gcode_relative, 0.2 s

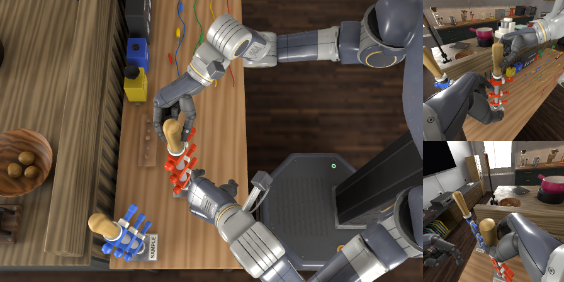R 555 22 1132, 0 69 -73, 100 1 1, 13, tips 17 27 124, 16 66 125, 6 45 63, -10 43 56, -22 42 51. L 464 109 1105, -19 -54 -82, -94 34 0, 34, tips 15 -13 125, 15 -80 126, 6 -43 74, -10 -40 66, -21 -40 59. Base. Camera 480 329 1920, -1 -35 -94, -100 0 1

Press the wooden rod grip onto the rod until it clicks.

T1 G91 G1 X-0.4 Y0.4 Z-5.5 A-0.1 B0.1 C0.0 S0.5
T2 G91 G1 X-0.3 Y0.0 Z0.2 A0.0 B0.0 C0.0 S34.1
